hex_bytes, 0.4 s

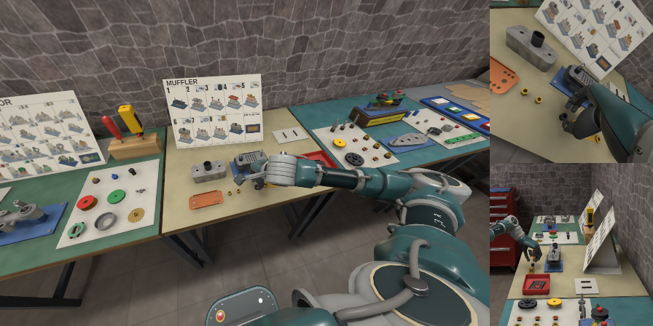R 45 508 346, -1 100 0, -27 0 96, 23, tips 15 28 124, 24 66 126, 6 66 125, -10 40 66, -21 39 59. Base. Head -16 49. Camera 547, 0 75 66, 100 0 0

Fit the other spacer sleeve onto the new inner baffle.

7EE80D8FB80480381CC3C800800800800800800800800800800800800800800800800800800800800
